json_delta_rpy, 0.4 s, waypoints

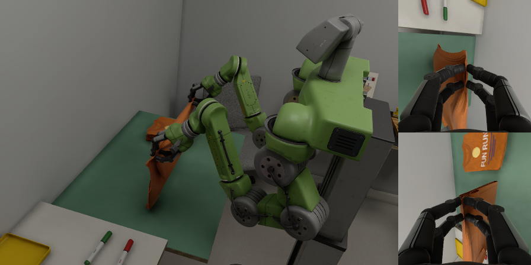R 530 -261 343, 64 9 -76, -75 -10 -65, 0, tips 18 -10 144, 18 5 143, -18 7 144, -18 -8 144. L 472 155 343, 64 9 -76, 76 10 65, 0, tips 18 9 145, 18 -7 144, -18 -8 144, -18 9 145. Base. Camera 59 921 1001, 28 -79 -54, -91 -40 10

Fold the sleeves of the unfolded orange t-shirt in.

{"right": {"position": {"x": -0.1, "y": -0.6, "z": 35.2}, "rotation": {"roll": 0.4, "pitch": -4.2, "yaw": 0.0}, "thumb": {"thumb_x": 0.1, "thumb_y": 26.1, "thumb_z": -16.0}, "index": {"index_x": 0.0, "index_y": -34.1, "index_z": -25.6}, "middle": {"middle_x": 0.0, "middle_y": -36.7, "middle_z": -26.9}, "ring": {"ring_x": 0.0, "ring_y": 37.0, "ring_z": -26.1}}, "left": {"position": {"x": 0.2, "y": 0.2, "z": 34.8}, "rotation": {"roll": 0.7, "pitch": -4.5, "yaw": 0.0}, "thumb": {"thumb_x": 0.0, "thumb_y": -26.0, "thumb_z": -16.1}, "index": {"index_x": 0.0, "index_y": 35.7, "index_z": -25.8}, "middle": {"middle_x": 0.0, "middle_y": 36.2, "middle_z": -25.7}, "ring": {"ring_x": 0.0, "ring_y": -38.6, "ring_z": -27.6}}}
